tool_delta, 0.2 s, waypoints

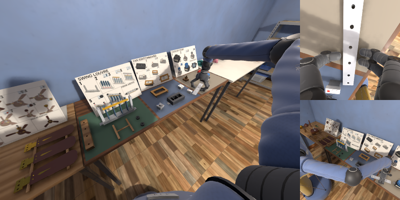R 480 587 832, 0 100 0, 79 0 -61, 46, tips 0 -35 159, 15 34 160, -15 34 160. Base. Camera 589, 0 66 75, 100 0 0

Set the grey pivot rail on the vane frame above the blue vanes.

R501500497500500500492t500504500i500495500m500495500 B500500500
